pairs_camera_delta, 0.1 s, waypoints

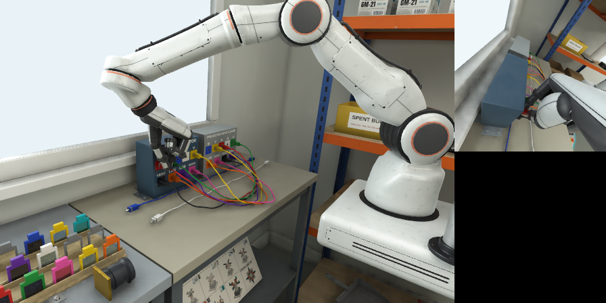R -180 36 879, -14 91 40, 81 -12 57, 0, tips 12 66 173, 32 82 181, 9 64 91, -14 60 81, -31 59 73. Base. Camera 427, 6 -95 -30

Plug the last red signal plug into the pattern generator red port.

position x=+2 y=+2 z=-2 rotation rx=+0.2 ry=-1.3 rz=-0.3 grip=+1 thumb thumb_x=+10 thumb_y=-6 thumb_z=+1 index index_x=-8 index_y=-10 index_z=-6 middle middle_x=+0 middle_y=-3 middle_z=+6 ring ring_x=+0 ring_y=-4 ring_z=+4 little little_x=+1 little_y=-3 little_z=+7 | base forward=+1 left=+0 turn_left=+0.0
